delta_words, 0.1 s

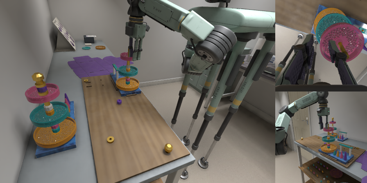R -4 220 689, -1 100 0, -67 -1 74, 30. Base. Camera 450, 4 53 85, 100 -7 0

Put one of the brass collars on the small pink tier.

R left 1 up 7 near 1 B500500500
